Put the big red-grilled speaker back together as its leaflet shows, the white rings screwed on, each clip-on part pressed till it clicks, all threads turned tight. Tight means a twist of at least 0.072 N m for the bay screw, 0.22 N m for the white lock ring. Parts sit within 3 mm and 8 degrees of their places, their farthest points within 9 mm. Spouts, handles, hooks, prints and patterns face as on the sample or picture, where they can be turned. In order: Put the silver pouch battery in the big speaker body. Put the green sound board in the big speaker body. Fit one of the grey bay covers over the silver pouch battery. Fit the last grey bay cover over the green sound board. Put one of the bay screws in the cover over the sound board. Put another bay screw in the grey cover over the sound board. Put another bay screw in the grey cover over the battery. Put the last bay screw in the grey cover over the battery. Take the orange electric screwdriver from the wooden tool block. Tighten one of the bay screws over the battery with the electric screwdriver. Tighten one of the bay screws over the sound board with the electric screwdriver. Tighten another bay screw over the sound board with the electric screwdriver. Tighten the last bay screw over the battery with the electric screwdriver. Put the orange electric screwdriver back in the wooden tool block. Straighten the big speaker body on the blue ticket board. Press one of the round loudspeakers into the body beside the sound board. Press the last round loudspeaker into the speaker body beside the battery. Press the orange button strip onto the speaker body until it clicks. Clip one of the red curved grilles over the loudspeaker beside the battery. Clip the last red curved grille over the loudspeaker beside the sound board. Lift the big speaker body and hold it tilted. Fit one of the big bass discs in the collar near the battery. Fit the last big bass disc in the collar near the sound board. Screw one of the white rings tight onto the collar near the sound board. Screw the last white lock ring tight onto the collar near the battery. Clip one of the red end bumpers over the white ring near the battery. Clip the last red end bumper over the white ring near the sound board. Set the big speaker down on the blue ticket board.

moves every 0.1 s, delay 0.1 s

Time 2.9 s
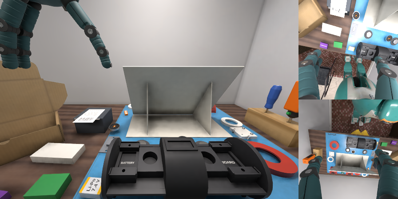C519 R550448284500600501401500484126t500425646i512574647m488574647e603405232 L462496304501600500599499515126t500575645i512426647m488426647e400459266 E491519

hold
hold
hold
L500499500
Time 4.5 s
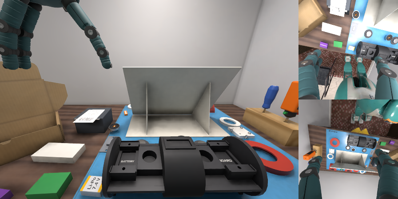C519 R559446286494600507403496476126t500425646i512574647m488574647e610408228 L462496304500600500599499515126t500575645i512426647m488426647e400459266 E491519

R524496504505492504500e519512491
R525497505505491504500e520514491
R526499505505490505500e520516492
R526502506506488505500e522519494
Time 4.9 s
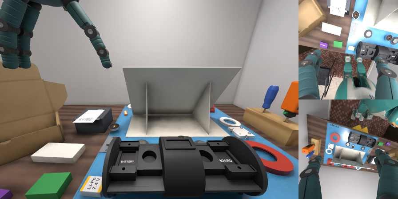C519 R570444288485598513408491463126t500425646i512574647m488574647e619415224 L462496304501600500599499515126t500575645i512426647m488426647e400459266 E491519

R525504506506486504500e522521496
R524507507506485504500e521522498
R521511509506483504500e520525502
R517512511507481504500e519526506
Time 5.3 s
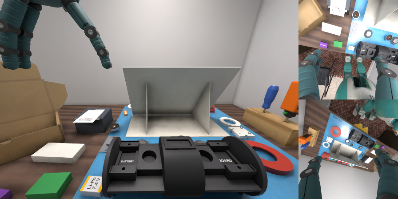C519 R580447292475595518420490441126t500425646i512574647m488574647e629425223 L462496304501600500599499515126t500575645i512426647m488426647e400459266 E491519

R512515512506480504500e517526510
R507517513507478503500e515526513
R502519514507476502500e512526518
R495519515507474501500e508524522
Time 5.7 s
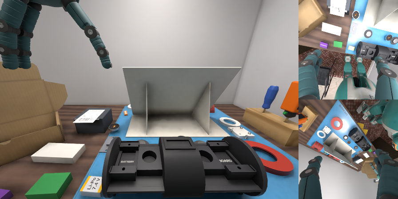C519 R583455297464592517445494417126t500425646i512574647m488574647e635437230 L462497304500600500599500515126t500575645i512426647m488426647e400459266 E491519

R489519516508473500500e505522527
R484519517509472499500e502521528
R479516517509470499500e497515531
R476515517509470498500e493510532
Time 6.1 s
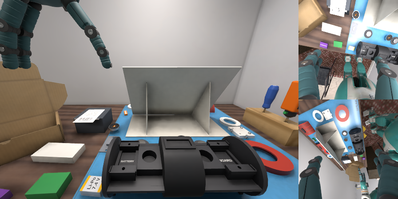C519 R577463305459590511485506401126t500425646i512574647m488574647e636446242 L462496304500600500599500515126t500575645i512426647m488426647e400459266 E491519

R473513517510469497500e490507534
R472511516510469496500e487503532
R471509515510469495500e484499531
R470508515510469493500e481496531
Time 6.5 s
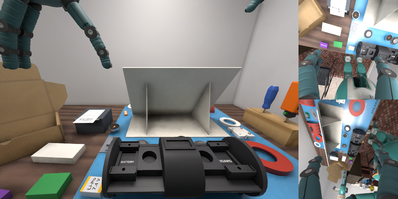C519 R566468311460591506527518405126t500425646i512574647m488574647e632448253 L462497304500600500599500515126t500575645i512426647m488426647e400459266 E491519

R471505514510470493500e479490527
R473503512510471492500e478486523
R475502511510472492500e477485521
R476502510509473491500e477486519
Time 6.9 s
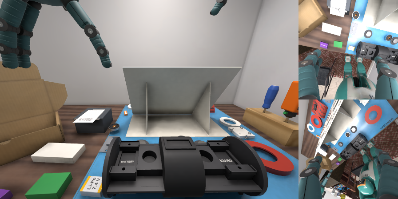C519 R554470317470595503568524431126t500425646i512574647m488574647e623444266 L462496304500600500599500515126t500575645i512426647m488426647e400458266 E491519

R478500509509475490500e477483515
R481498508508477490500e478482511
R484497507507479491500e479483509
R486497506506482491500e481483506
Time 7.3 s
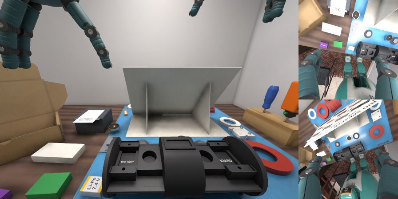C519 R544470321484599507593517468126t500425646i512574647m488574647e610435274 L462496304500600500599500515126t500575645i512426647m488426647e400459266 E491519

R489497506506484491500e482484505
R491496505505486492500e485485502
R492495503505488493500e487487501
R494496503504490494500e489490501
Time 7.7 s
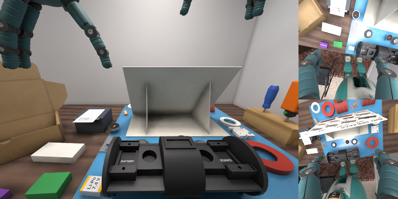C519 R540467323495599512599506491126t500425646i512574647m488574647e603428276 L462496304500600500599500515126t500575645i512426647m488426647e400458266 E491519

R496498502502492495500e491493501
R498497502502495496500e494493499
hold
R499501501500499499500
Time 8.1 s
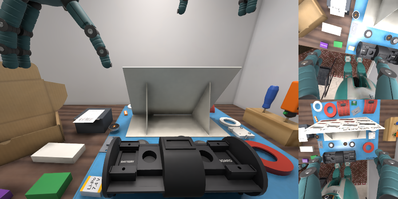C519 R539467324500599515600500499126t500425646i512574647m488574647e600425276 L462496304500600500599500515126t500575645i512426647m488426647e400459266 E491519

R500499500
hold
hold
R499502506502500500500
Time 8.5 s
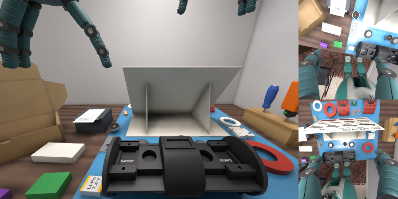C519 R539466324500599515600500500126t500425646i512574647m488574647e600425276 L462496304500600500599500515126t500575645i512426647m488426647e400459266 E491519

R498503513503500500500
R498506523505500500500
R497509532507500500500
R495511542510500500500
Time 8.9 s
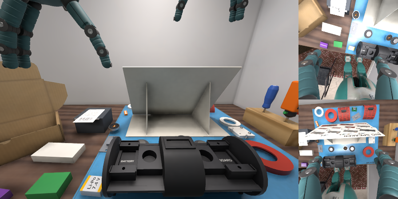C519 R538469334500598522600500500126t500425646i512574647m488574647e597427279 L462496304500600500599500515126t500575645i512426647m488426647e400459266 E491519

R494513549512500500500
R494514553513500500500
R495514555513500501500e483509513
R495514555514500501500
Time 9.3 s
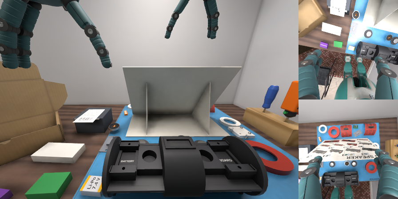C519 R536475358500592539600500500126t500425646i512574647m488574647e590431285 L462496304500600500599500515126t500575645i512426647m488426647e400459266 E491519

R494513554514500500500
R494515555514500500500
R494515555514500500500
R495514555514500500500
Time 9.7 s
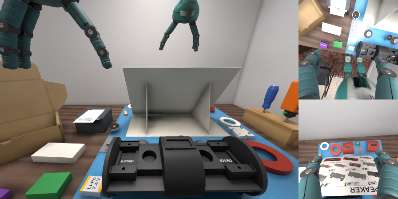C519 R533481382500583556600500500126t500425646i512574647m488574647e581439292 L462496304500600500599500515126t500575645i512426647m488426647e400459266 E491519

R495513553513500500500
R495512546511500501500
R496510537510500501500
R497507526508500500500
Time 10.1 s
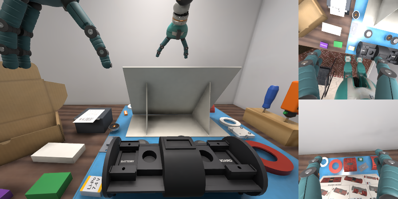C519 R532486402500573569600500500126t500425646i512574647m488574647e568448297 L462496304500600500599500515126t500575645i512426647m488426647e400459266 E491519

R498504517505500500500
R499502508
R499500503
hold
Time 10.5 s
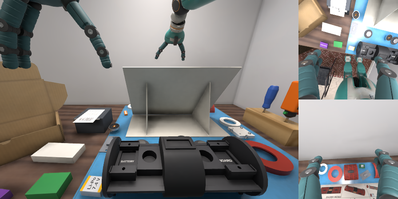C519 R531487407500570572600500500126t500425646i512574647m488574647e563451298 L462496304500600500599500515126t500575645i512426647m488426647e400459266 E491519

hold
L501503499500501500500t500496500i500504500m500504500
L502507497t500488500i500512500m500512500e498497498
L503511496500502500500t500488500i500512500m500512500e497494497
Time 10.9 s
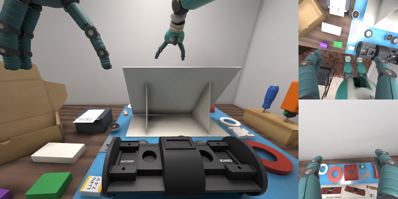C519 R531487407500570572600500500126t500425646i512574647m488574647e563451298 L463498303500600500599499514121t500570646i512431647m488431647e400458266 E491519

L504513494500503500500t500490500i500511500m500511500e498498498
L505517493500504500500t500493500i500511500m500511500
L506521492500505500500t500494500i500511500m500511500
R500501500 L508527490500506500500t500495500i500511500m500511500
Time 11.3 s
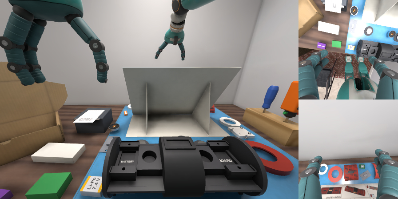C519 R531487407500570572600500500126t500425646i512574647m488574647e563451298 L465505301500600500600500508095t500558646i512446647m488446647e399460266 E491519

L509530488500507500500t500494500i500511500m500511500
L509531488500507500500t500493500i500511500m500511500
L509532488499507500500t500492500i500511500m500511500
L509532489499506500500t500491500i500510500m500510500
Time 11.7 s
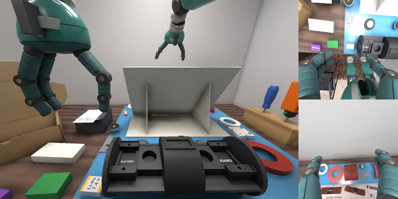C519 R531487407500570572600500500126t500425646i512574647m488574647e563451298 L469519295500600500600500498074t500551646i512459647m488459647e400468267 E491519

L508530490500506500500t500491500i500505500m500505500
L505528493t500491500i500504500m500504500
L502525497t500491500
L501523499t500498499i500504499m500504499
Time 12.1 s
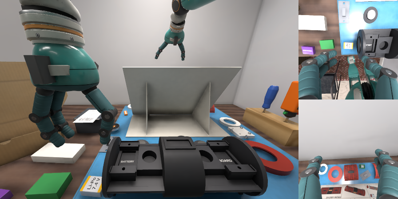C519 R531487407500570572600500500126t500425646i512574647m488574647e563451298 L471532292500600500600500492058t500540646i512465647m488465647e400475267 E491519

L500523500500501500500t500488498i500512498m500512498
L499527500t500497500i500503500m500503500
L497535500i500497501m500497501
L494542500498499504500t500503504i500494501m500494501
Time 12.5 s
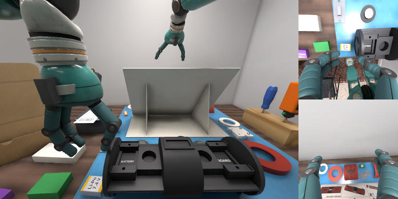C518 R531487407500569572600500500126t500425646i512574647m488574647e563452298 L473536293506600502599495490043t500530641i512470647m488470647e399478266 E491519

L498500503499500501500t500503506i500498500m500498500
Lt500506509
hold
Lt500502502
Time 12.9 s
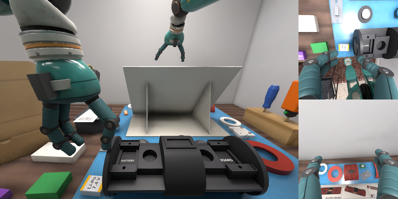C519 R531487407500570572600500500126t500425646i512574647m488574647e564451298 L473533292508600501599492489048t500532646i512468647m488468647e398477265 E491519

Lt500502501
L499504502
Lt500504500
L499502501
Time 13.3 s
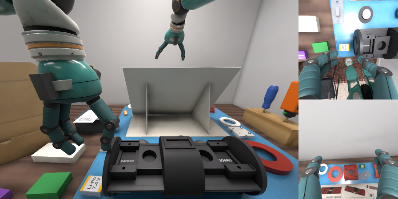C519 R531487407500570572600500500126t500425646i512574647m488574647e563451298 L473534293507600502599493489047t500532646i512468647m488468647e399477266 E491519

hold
L499501500t500501500i500502500m500502500
L497498500t500496500
L493494500500499501500t500491498i500505499m500505499
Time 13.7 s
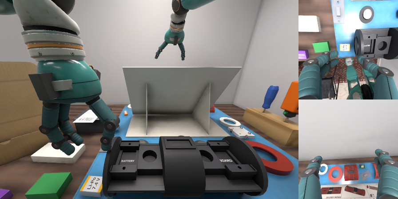C519 R531487407500570572600500500126t500425646i512574647m488574647e563451298 L473534292506600502599495490048t500534646i512468647m488468647e399477266 E491519

L493492501500491501500t500499500i500501500m500501500
L494494500499480501500t500502500
L496497499498470501500
L497499500497464501500
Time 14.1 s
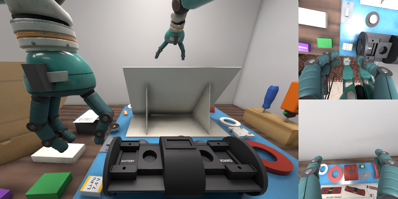C519 R531486407500569572600500500126t500425646i512574647m488574647e563451298 L470531292504600502598496518044t500531646i512470646m488470646e398475265 E491519

L498500500497462501500
L498500500498461501500
L499501500499461502500
L499502500499461502500
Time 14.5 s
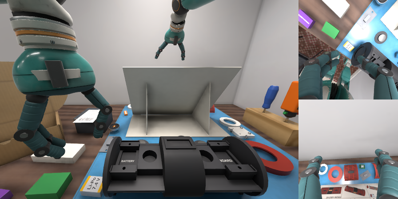C519 R531487407500570572600500500126t500425646i512574647m488574647e563451298 L469531292502600500577498564044t500531646i512470647m488470647e398476265 E491519

L499502500499461501500e502499500
L499504500499461501500
L500509500499466501500
L501517499499472501500
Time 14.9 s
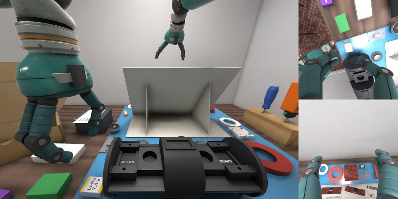C519 R531487407500570572600500500126t500425646i512574647m488574647e563452297 L469533292500600499524501597044t500531646i512470647m488470647e399477265 E491519

L502522500500482501500
L503528500500493500500
L504531499
L504531500
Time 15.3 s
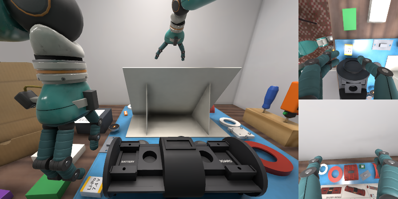C519 R531487407500570572600500500126t500425646i512574647m488574647e563452297 L470545292500600498508502600044t500531646i512470647m488470647e400484265 E491519

L503525500500500500500
L502518500
L501510500
hold
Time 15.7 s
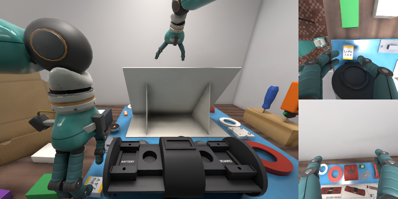C519 R531487407500570572600500500126t500425646i512574647m488574647e563452297 L471553292499600498508502600044t500531646i512470647m488470647e402488265 E491519

hold
L500504500501500499500
L500509500
L499513500501500500500
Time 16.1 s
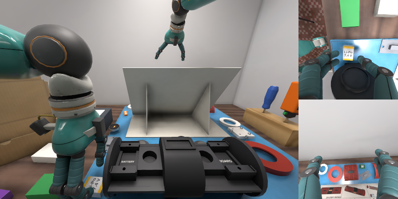C519 R531487407500570572600500500126t500425646i512574647m488574647e563452297 L471555292500600499508501600044t500531646i512470647m488470647e401490265 E491519

L500514500
L500513500
L500510500
L500505500
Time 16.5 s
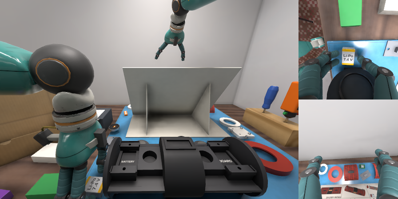C519 R531487407500570572600500500126t500425646i512574647m488574647e563452297 L471561292500600500508500600044t500531646i512470647m488470647e402493264 E491519

hold
hold
Lt500495500i500505500m500505500
hold
Lt500495500i500505500m500505500
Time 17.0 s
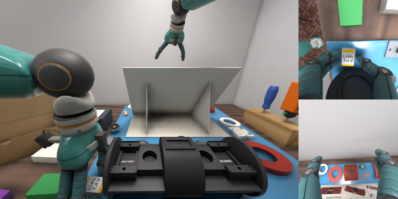C519 R531487407500570572600500500126t500425646i512574647m488574647e563452297 L471561292500600500508500600038t500528646i512473647m488473647e402493264 E491519

Lt500495500i500505500m500505500
Lt500495500i500505500m500505500
Lt500495500i500505500m500505500
Lt500499500i500501500m500501500
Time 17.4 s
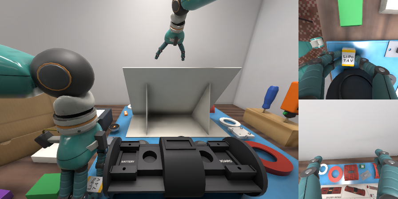C519 R531487407500570572600500500126t500425646i512574647m488574647e563452297 L471561292500600500508500600030t500524646i512477647m488477647e402493264 E491519

L500501500t500496498i500502499m500502499
Lt500493497i500505498m500505498
Lt500490497i500507498m500507498
hold
Lt500492498
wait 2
L499498500500504500500
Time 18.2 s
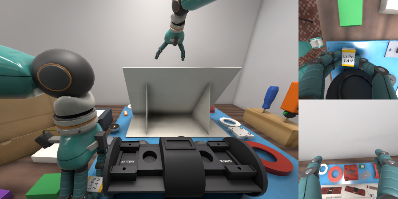C519 R531487407500570572600500500126t500425646i512574647m488574647e563452297 L471561292500600500508500600028t500523645i512478646m488478646e402493264 E491519

L498496502500508500500
L496497504500517500500
L494499506500527499500
L493499507500533499500
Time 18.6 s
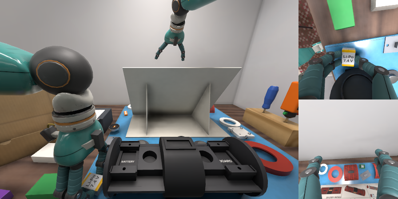C519 R531487407500570572600500500126t500425646i512574647m488574647e563452297 L469560293500600500527500596028t500523645i512478646m488478646e401491264 E491519

L492499508500534500500
L492500507500532500500
L494501505500527500500
L497502503500517500500
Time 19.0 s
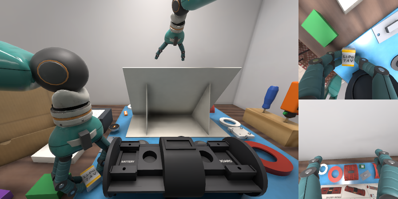C519 R531487407500570572600500500126t500425646i512574647m488574647e563452297 L466560296500600499569500572028t500523645i512478646m488478646e400488264 E491519

L499503502500508500500
hold
L500501500
hold
